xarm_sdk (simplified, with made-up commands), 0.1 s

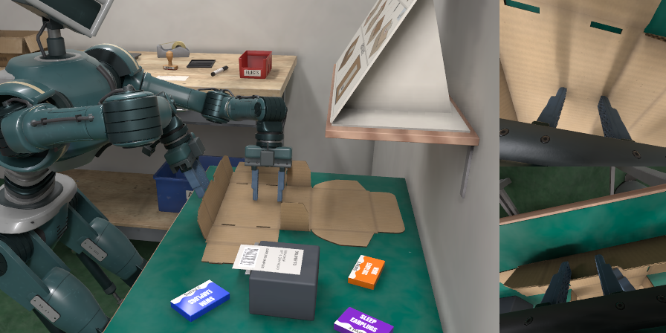R 368 -54 59, 43 0 -90, -1 100 0, 38. L 512 10 17, 1 -27 -96, 100 0 1, 49. Base. Camera 629 -1094 568, -13 91 -39, 99 14 -1
right.set_servo_cartesian([368.3, -53.9, 59.4, -179.8, 25.5, -179.3])
right.set_gripper_position(292)
left.set_servo_cartesian([512.3, 10.1, 16.9, 179.6, 15.9, 90.2])
left.set_gripper_position(376)
base.move(0.0, 0.0, 0.0)

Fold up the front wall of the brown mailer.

right.set_servo_cartesian([359.4, -88.5, 49.0, -180.3, 17.3, -181.1])
right.set_gripper_position(0)
left.set_servo_cartesian([510.2, 10.2, 3.9, 179.8, 15.4, 90.0])
left.set_gripper_position(386)
base.move(0.0, 0.1, 0.0)
